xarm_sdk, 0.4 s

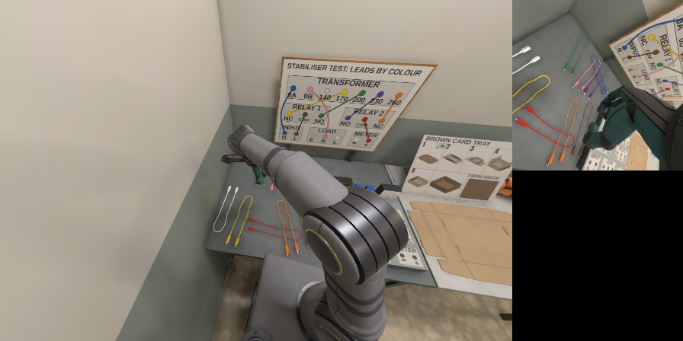R 373 249 270, -33 -24 -91, 94 -18 -29, 13, tips 14 21 90, 14 57 91, 5 36 62. Base. Camera 14 180 763, 62 17 -77, 26 -97 0
arm.set_servo_cartesian([372.6, 249.0, 270.1, -162.5, 16.7, 84.4])
arm.set_gripper_position(140)
arm.move_thumb(13.9, 21.1, 90.3)
arm.move_index(14.4, 57.4, 91.3)
arm.move_middle(5.3, 36.5, 62.4)
base.move(0.0, 0.0, 0.0)

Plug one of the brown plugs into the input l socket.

arm.set_servo_cartesian([365.2, 208.9, 219.4, -165.3, 6.9, 105.3])
arm.move_thumb(14.0, 21.4, 89.9)
arm.move_index(14.3, 56.7, 91.4)
arm.move_middle(5.6, 36.5, 62.6)
base.move(0.0, -0.1, 0.0)
